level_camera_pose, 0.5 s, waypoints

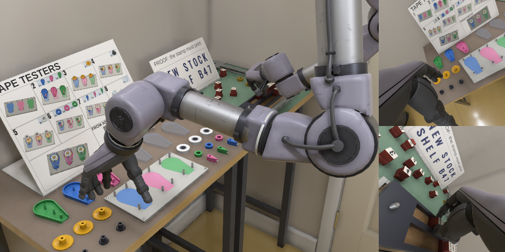R 225 652 1318, 28 86 43, -61 -19 77, 4, tips 15 33 124, 21 58 126, 5 45 62, -12 42 56, -28 40 51. L -140 541 662, 18 98 -8, 83 -19 -53, 96, tips 15 12 123, 26 -105 124, 5 -106 125, -16 -106 122, -40 -102 103. Base. Camera 708, -1 51 86, 100 2 0
R556663580528586543439481577004t500500500i500500500m500500500r500500500l500500500 L465635416518598492583481447096t500500500i500500500m500500500r500500500l500500500 B500500500

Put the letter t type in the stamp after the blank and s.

R557663580529586543439481577010t500495500i500505500m500500501 L465635416517598492583481447096
